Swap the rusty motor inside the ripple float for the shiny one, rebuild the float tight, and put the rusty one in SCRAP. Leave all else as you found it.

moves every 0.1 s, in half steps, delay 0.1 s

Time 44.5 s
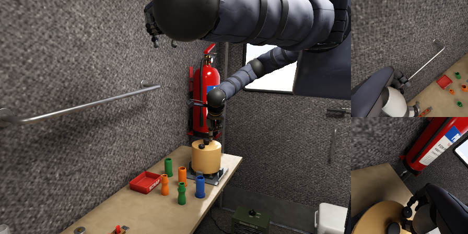C516 R539597510500600500516500599015t515526625i515567626m507543574r490541565l479539559e592526536 L495497429500600500581500442029t515483625i515423626m506456574r490460566l479461560e506486344

Ri500497499
R500500500500474500500t500508498i501492498m500500499r500500499l500501499e503482514
R500500500500430500500t501514496i502486496m500500497r500500497l500500497
R500500500498400501500t501516496i503484495l501500497e532450552
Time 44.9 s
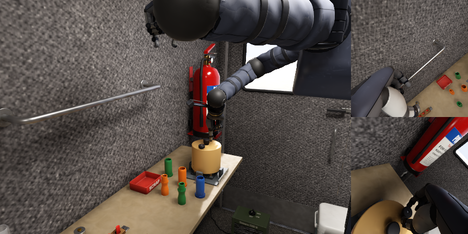C516 R539597510500600500504500600012t515527624i515565626m507544573r490541565l479539559e592525536 L495497429500600500581500442029t515483625i515423626m506456574r490460566l479461560e507486344

R500500500498390501500t501517496i503483495m500500497r500500497l501500497
R502500499500388500500m500500497r500500497l501501497e546442556
R502500499500390500500t501516495m500500497
R500500500498390501500t501515496i502485495m500500497r500500497l500500498e548438544
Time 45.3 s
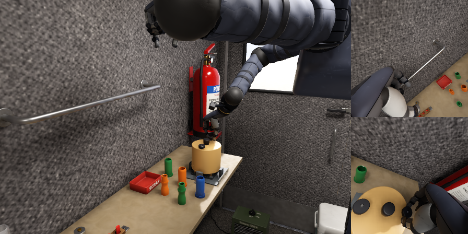C516 R539597510500600501429500571011t516529625i516564626m507544569r490541561l479540555e600514548 L495497429500600500581500442029t515483625i515423626m506456574r490460566l479461560e507486344

R500500500498388501500t500512497i501487496m500500497l500500498
R503500501498388501500t500511497i501488496m500500497r500501497l500500498e537448527
R502500499498390501500m500500497l500501498
R500500500498408501500i502488497m500500497
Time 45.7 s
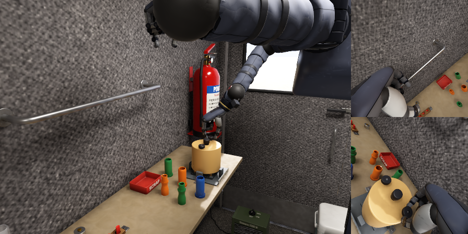C516 R539597510500600500400500496011t515529624i515565626m507544566r491541558l479540553e609501556 L495497429500600500581500442029t515483625i515423626m506456574r490460566l479461560e507486344

R499500503498442501500t501513496i503484495m500501498r499501499l500501499
R499500503500466500500t501514496i503483495l500501499
R500500500500474500500t501515496i503482495r499501499
R500500500500476500500r500501499
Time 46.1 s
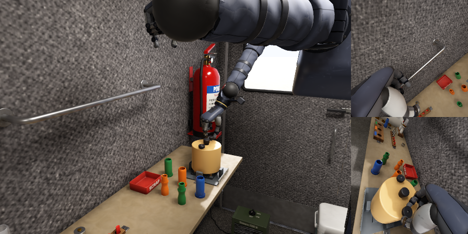C516 R539597510500600500411500455011t516529624i515565626m507545563r490542557l478541551e604491555 L495497429500600500581500442029t515483625i515423626m506456574r490460566l479461560e507486344

R501500502500476500500
R500500500499474498500t500514496i502484495
R498500501500474500500t500512497i501486496m500500499
R500500500500476500500t500508498i501490497e489498493
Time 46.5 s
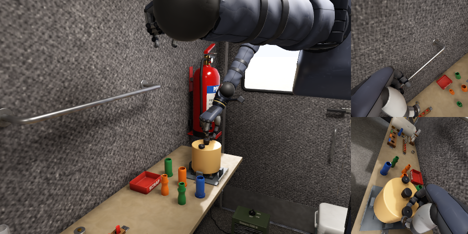C516 R539597510500600500421500439011t516529624i515564626m507545563r490543556l478541551e599486552 L495497429500600500581500442029t515483625i515423626m506456574r490460566l479461560e507486344

R501500502500484500500t500503499i501497499m499500500
R501500502t500500499i501501500m500500501
Rt500498500i501502500
Rt499497500i500503500
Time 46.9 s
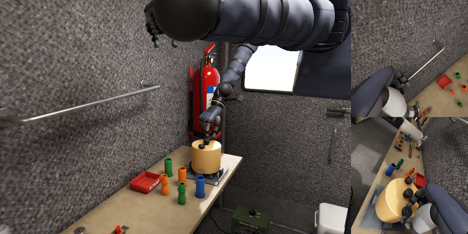C516 R539597510500600500427500432013t516527624i516566626m507545563r490543556l478541551e598486551 L495497429500600500581500442029t515483625i515423626m506456574r490460566l479461560e506486344

Rt500496500i500504500
Rt500497500m500499505r500500503l500500503
R500500500500508500500t500499500m500498507r500499504l500499503
R500500500500546500500m499499507r500498507l501498506
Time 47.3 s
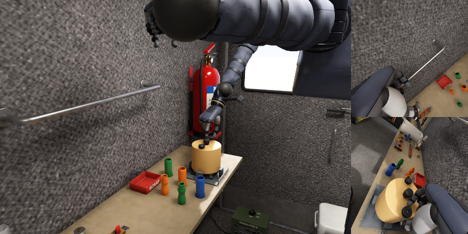C516 R539597510500600500426500432019t516524624i516570626m507544566r490543558l478541552e598486551 L495497429500600500581500442029t515483625i515423626m506456574r490460566l479461560e506486344

R499500498500588500500i499499499m499500506r500499504l500499503e534526522
R499498498500608500500t499500500r500501503e548556525
R500498500500612500500r500500502l500500502e547586519
R503500503500612500500m500500501e533604503
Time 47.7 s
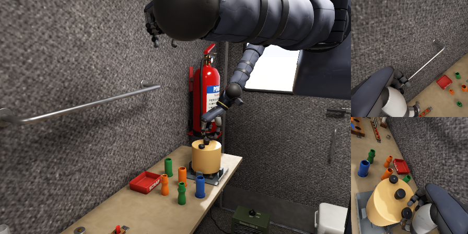C516 R539596510500600500401500490018t515524624i515570625m506543573r490542563l478540556e604492554 L495497429500600500581500442029t515483625i515423626m506456574r490460566l479461560e507486344

R501500504502612499500m500500501
R500502500502612499500r500500502l500500501e466574466
R497500497502612499500r500500502l500500501
R497500499502612499500r500499501e446560445
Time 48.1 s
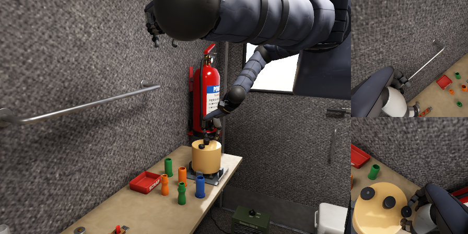C516 R539597510500600499426501567018t515524624i515570625m506543574r490541565l478540558e605510552 L495497430500600500581500442029t515483625i515423626m506456574r490460566l479461560e506486344

R499500498502612499500e443546442
R499500498503612501500
R497500499502604499500t500504500i500497500l501499501e461544446
R499502498500564500500i500496500
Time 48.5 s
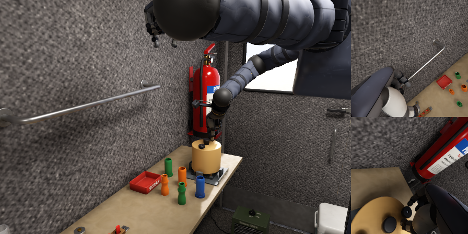C516 R539597510500600500499500600018t515524624i515570625m506543574r490540566l478540559e594522540 L495497429500600500581500442029t515483625i515423626m506456574r490460566l479461560e507486344

R497500499500522500500t500504500
R501500502t500504500i500496500
R501498502500492500500t500501500i500499500
R500500500500454500500t501506499i501494499m500500499r500500499l500501499
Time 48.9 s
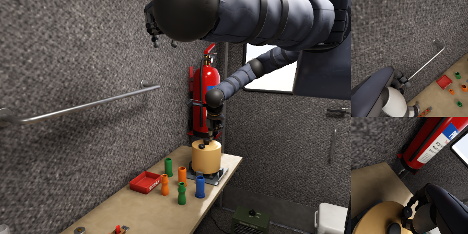C516 R539597510500600500517500598013t515527625i515567625m506543574r490540566l479539560e591525536 L495497429500600500581500442029t515483625i515423626m506456574r490460566l479461560e506486344

R498500501500412500500t501512497i502489497m500500497r500500497l500500497e525458544
R501500502501392502500t501515496i502486496l501500497
R503500501501388502500m500500497r500500497l501500497e544442556
R503498501500388500500t501516495i502486496m500500497r500500497l501501497
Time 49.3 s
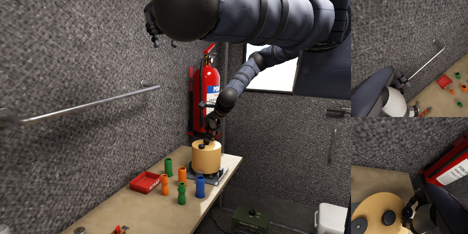C516 R539597510500600500455500590010t516529624i516565625m506543571r490540563l479539557e596519543 L495497429500600500581500442029t515483625i515423626m506456574r490460566l479461560e507486344

R501498502500388500500t500516495m500500497r500500497e549438548
R501500502498388501500m500500497r500500497l500500498
R501500502498388501500t499515496m500500497r500500497l500500498
R501498502498388501500
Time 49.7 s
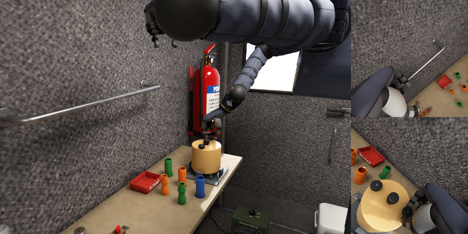C516 R539597510500600500404500527010t517530624i516565625m506543567r490540560l479540554e606506554 L495497429500600500581500442029t515483625i515423626m506456574r490460566l479461560e507486344

R498500501498394501500m500500497r500501498l500501498e481424501
R498500501498424501500
R499498503500454500500
R499500503500468500500m500501499r499501499l500501499
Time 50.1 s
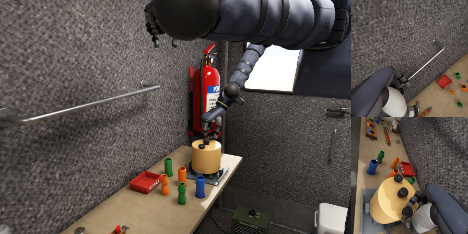C516 R539597510500600500407500462010t516530624i516565625m506543564r491541557l479541552e605492555 L495497429500600500581500442029t515483625i515423626m506456574r490460566l479461560e507486344

R498500501500472500500
R499500503500472500500
R498500501500472500500m500501499r500502499
R497498499498472501500
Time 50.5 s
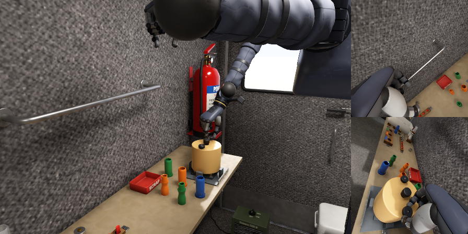C516 R539597510500600500418500443010t516530624i516565625m506544563r490541556l478541551e600487552 L495497429500600500581500442029t515483625i515423626m506456574r490460566l479461560e507486344

R498498501500476500500t499510497i501490497r500501500e492494495
R500500500500486500500t500502499i500498499m500499501r500499500
R501500502500510500500t500499500i500501500
R500498500500554500500t500498500i500502500r500499500
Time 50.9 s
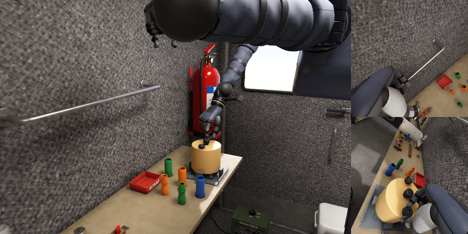C516 R539597510500600500426500433012t516529624i515566625m506544563r490542556l478541551e598486551 L495497429500600500581500442029t515483625i515423626m506456574r490460566l479461560e506486344

R497498499500592500500t500497500i500503500
R499500498500608500500e552570526
R502500499500612500500i500501500
R505502502499612498500e526606497
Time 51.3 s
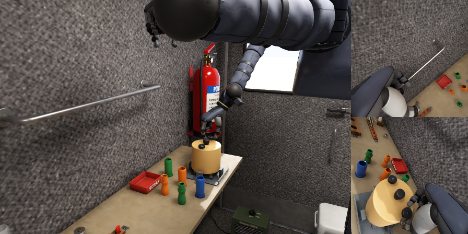C516 R539596510500600500400500494017t516525624i515569625m506544564r490541556l478541551e605493555 L495497429500600500581500442029t515483625i515423626m506456574r490460566l479461560e506486344

R503500501500612500500t500499500m500500504r500498502l500499503
R500502500502612499500t499499500i500501500m500500506r500499506e463574462
R497500499502612499500m500500506r500500505l501498504
R499500498502612499500m500500503r500500504l501499504e444556446
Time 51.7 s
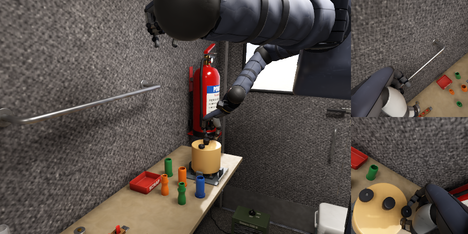C516 R539596510500600499428500569017t516524624i515569625m506544568r490540560l478540554e605511551 L495497429500600500581500442029t515483625i515423626m506456574r490460566l479461560e507486344

R501502497502612499500m500500502l500500503e443546442
R499500498502612499500m500500502r500500502l500500503
R499500498499598498500m500500502r500500502e464542447
R501502497499556498500m500500502r500500502
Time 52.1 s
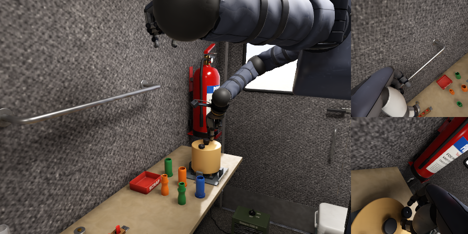C516 R539596510500600500502500600018t515524624i515570625m506544571r490540563l478540558e594523540 L495497429500600500581500442029t515483625i515423626m506456574r490460566l479461560e506486344

R502500499502518499500m500500502r500500502l500500501
Rm500500502l500500501
R500500500
Rt500504500i500496500
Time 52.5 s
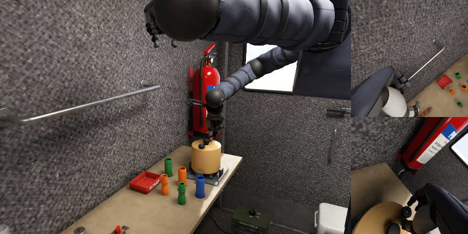C516 R539596510500600501518499598017t515524624i515570625m506543573r490540565l478539559e592526536 L495497429500600500581500442029t515483625i515423626m506456574r490460566l479461560e506486344

hold
Rt500504500i500496500
Rt500499500i500496500
R500500500500486500500t500504499i500497499
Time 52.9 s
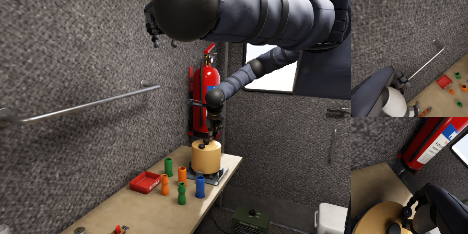C516 R539596510500600501518499598013t515527624i515567625m506543574r490540566l478539559e591526536 L495497429500600500581500442029t515483625i515423626m506456574r490460566l479461560e507486344

R500500500498444501500t501510498i501491498m500500498r500500498l501500498
R500500500498408501500t501516496i502486496m500500497r500500497e529454549
R501498502500392500500t501514496i502485496m500500497l501500497
R501498502500388500500t500512497i502488497m500500497r500500497e544440556
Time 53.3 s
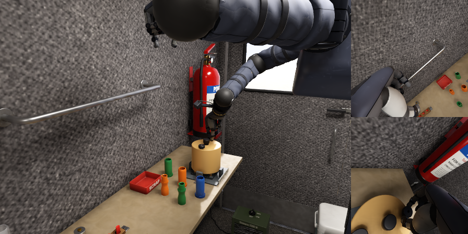C516 R539597510500600500471500596010t516529624i515565625m507544572r490540563l479539558e595521541 L495497429500600500581500442029t515483625i515423626m506456574r490460566l479461560e507486344

R503500501500388500500m500500497r500500497l500500498
R502500499500390500500t499513496i502487496m500500497r500500497l500500498e549440546
R500500500498390501500t499515496i502485496m500500497r500500497l500500498
R502500499498388501500i502485495m500500497l500501498
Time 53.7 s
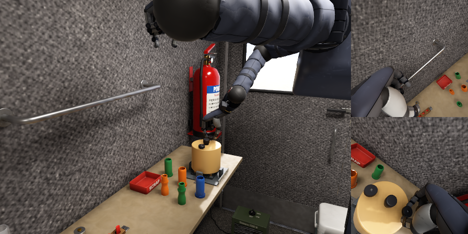C516 R539597510501600501410500543010t516529624i515565625m507544568r490540560l479539555e604508552 L495497429500600500581500442029t515483625i515423626m506456574r490460566l479461560e507486344

R502500499498388501500m500500497r500501497l500501498
R500500500498400501500m500500497l500501498
R498498501498432501500
R499498503498462501500t500512497i502486496m500501498r499501499l500501499
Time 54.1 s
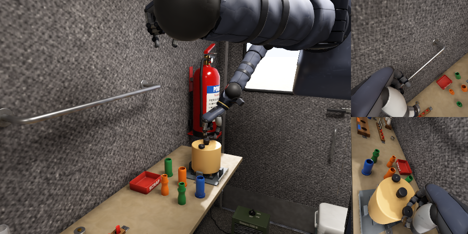C516 R539597510500600501405500468010t515529624i515565625m507544564r491541557l479541552e607495556 L495497430500600500581500442029t515483625i515423626m506456574r490460566l479461560e507486344

R498500501498476501500l500501499
R498500501500478500500t500508498i501491498r499501499
R501500502500476500500t500506499i501494499r500502500
R501500502500476500500m500500501
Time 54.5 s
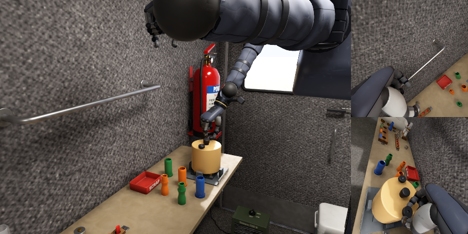C516 R539596510500600500414500450011t515529624i515565625m507545563r490542556l478542551e603489554 L495497429500600500581500442029t515483625i515423626m506456574r490460566l479461560e507486344

R498500501500476500500i501493498r500501501l500500501
R497498499500476500500
R500498500500478500500e489496493
hold
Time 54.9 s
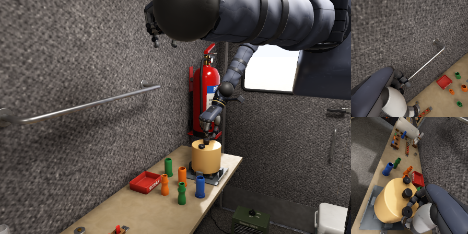C516 R539596510499600500424499435012t515528625i515565625m507545564r490543557l478542552e598485551 L495497429500600500581500442029t515483625i515423626m506456574r490460566l479461560e507486344

R501496502499496498500
hold
hold
hold
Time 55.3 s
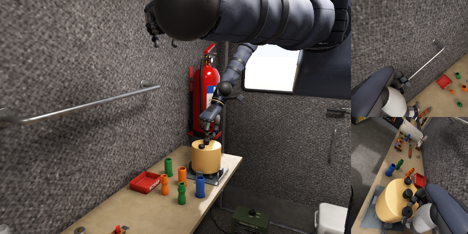C516 R539596510500600500427500432012t515528625i515565625m507545564r490543557l478542552e597484550 L495497429500600500581500442029t515483625i515423626m506456574r490460566l479461560e507486344

hold
R500496500500516500500
R500492500500532500500
R500490500500536500500
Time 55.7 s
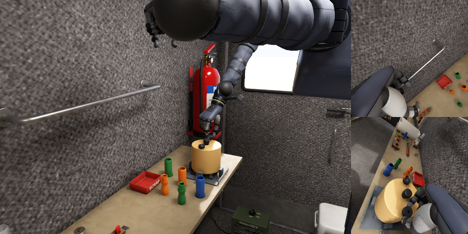C516 R539595510500600500422500438012t515528625i515565625m507545564r490543557l478542552e598484551 L495497429500600500581500442029t515483625i515423626m506456574r490460566l479461560e507486344

R502492499500536500500e514498508
R502492499500536500500
R500490500501534502500
R500488500500530500500
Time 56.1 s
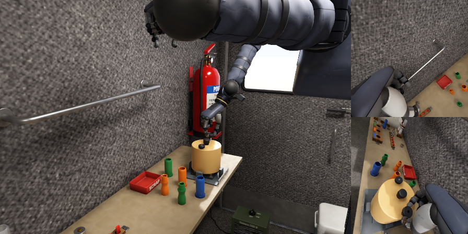C516 R539593510500600499408500461012t515528625i515565625m507545564r490543557l478542552e601484552 L495497429500600500581500442029t515483625i515423626m506456574r490460566l479461560e507486344

R503486501500526500500
R507478506502522499500e524498513
R512476510502520499500e537502519
R519486517500526500500e541516519
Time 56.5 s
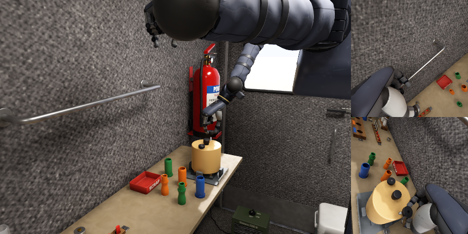C516 R540589511500600500402500479012t515528625i515565625m507545564r490543557l478542552e604484554 L495497429500600500581500442029t515483625i515423626m506456574r490460566l479461560e507486344

R522496520498532501500e549528523
R523500523500534500500e552538521
R526504525500536500500e550546516
R525508521500536500500e547548513
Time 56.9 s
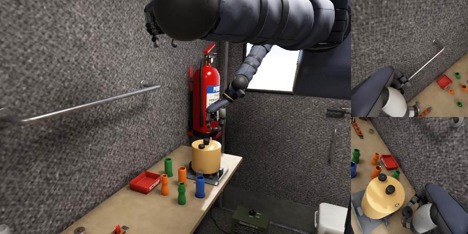C516 R545589516500600500400500503012t515528625i515565625m507545564r490543557l478542552e614489559 L495497429500600500581500442029t515483625i515423626m506456574r490460566l479461560e507486344

R522508520500536500500e543550508
R526520525500536500500e542552504
R529530528500536500500
R528546524500534500500
